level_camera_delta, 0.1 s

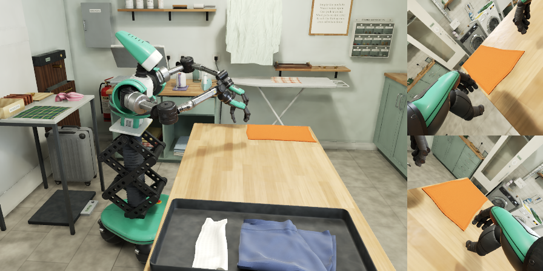R 203 614 1804, 11 99 1, 98 -11 15, 42, tips 15 18 125, 21 75 126, 4 76 125, -13 75 121, -28 77 109. L 227 610 2063, 13 99 -5, -90 14 41, 42, tips 15 -19 124, 21 -75 125, 4 -75 125, -13 -76 122, -28 -78 109. Base. Camera 879, 0 37 93, 100 0 0

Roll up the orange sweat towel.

R528522507500499500501t500500500i500500500m500500500r500500500l500500500 L524524477501500501501t500500500i500500500m500500500r500500500l500500500 B500500500
